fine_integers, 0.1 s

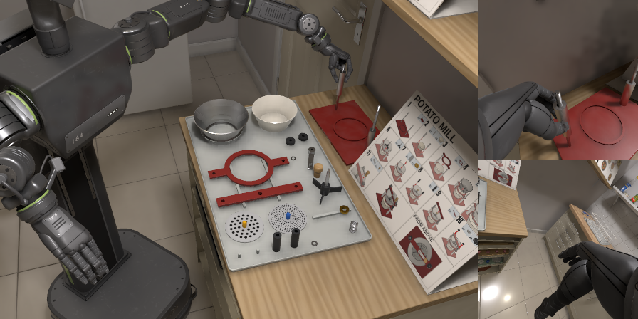R 401 -298 288, 0 0 -100, 100 0 0, 81, tips 13 -10 103, 18 89 104, 3 90 105, -11 90 102, -24 88 86. L 478 675 133, 36 -36 -86, -74 -67 -3, 12, tips 11 -27 104, 20 -52 105, 5 -51 105, -9 -36 47, -18 -35 43. Base. Camera 899 -548 1012, -39 59 -70, 83 55 0
40123,-29792,28775,-22216,-22212,45,8060,1254,-1038,10328,1775,8900,10427,331,8963,10528,-1055,8991,10218,-2367,8784,8576,47779,67528,13289,26113,-11753,7276,1183,1138,-2701,10402,1981,-5197,10525,453,-5091,10501,-886,-3583,4721,-1819,-3457,4321,0,0,0

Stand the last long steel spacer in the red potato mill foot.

40131,-29794,28768,-22217,-22214,30,8060,1252,-1034,10329,1776,8898,10428,330,8961,10529,-1056,8989,10218,-2367,8783,8577,47804,67529,10013,25979,-11564,7724,0,1450,-4314,9882,1851,-4227,10152,491,-4384,10210,-904,-3610,4709,-1761,-3382,4380,-1,11,0
